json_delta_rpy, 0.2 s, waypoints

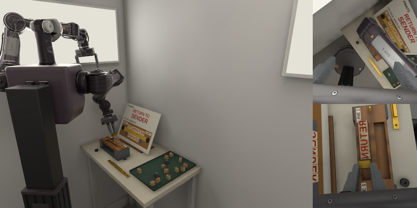R 462 -171 133, -33 -32 -89, -70 71 0, 19. L 451 -43 613, 13 -9 -99, 9 -99 10, 110. Base. Camera -884 -577 738, 96 6 -28, 6 -100 -1

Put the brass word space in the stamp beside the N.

{"right": {"position": {"x": 0.2, "y": 0.3, "z": -3.9}, "grip": 0.10}, "left": {"position": {"x": 0.5, "y": 0.7, "z": -0.1}}}
